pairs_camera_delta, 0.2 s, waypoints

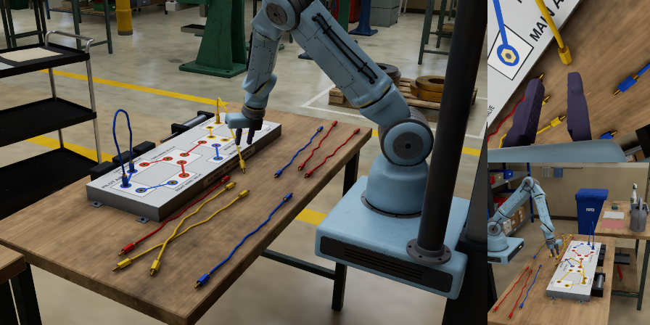R 12 -67 1550, -16 82 54, 92 -7 38, 26. Base. Camera 685, 1 -91 -42

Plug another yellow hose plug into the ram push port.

position x=-1 y=+13 z=+7 rotation rx=-1.5 ry=-0.7 rz=+0.3 | base forward=+0 left=+0 turn_left=+0.0
